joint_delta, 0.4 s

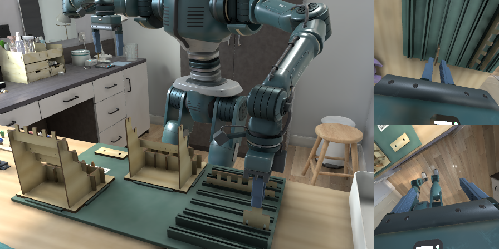R joints 88 59 -72 138 -79 101 -100, 298 -198 312, 1 0 -100, 0 -100 0, 110. L joints 81 57 -108 57 100 -66 -77, 508 504 96, 1 0 -100, -97 -25 -1, 17. Torso joints 482. Base. Camera 1035 727 487, -73 -57 -38, -61 79 -1

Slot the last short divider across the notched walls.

L464479509461513518485500 B500500500
